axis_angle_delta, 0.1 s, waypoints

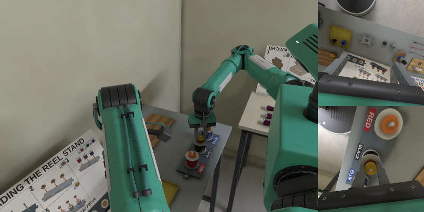R 404 -226 895, 0 0 -100, 89 45 0, 27. L 465 286 1168, 0 0 -100, 0 100 0, 110. Base. Camera 228 643 1644, 33 -77 -55, -93 -37 -3

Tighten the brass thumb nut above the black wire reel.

right position: 0.0 0.0 0.1; rotation: 0.01 0.00 -1.00 43.0; gripper: 1.6
left position: 0.0 0.0 0.0; rotation: 0.27 -0.96 -0.03 0.1
base: 0.0 0.0 0.0
